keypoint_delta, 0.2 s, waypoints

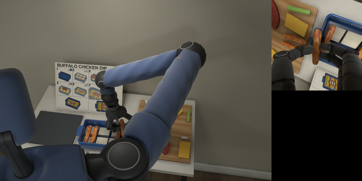R -95 1243 981, 20 98 3, -97 20 -13, 19, tips 0 -23 158, 15 19 160, -15 18 159. Camera 1332, -1 70 72, 100 2 0

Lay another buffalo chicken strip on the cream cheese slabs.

R435501494496500478523497493t500509496i500493497m500493497
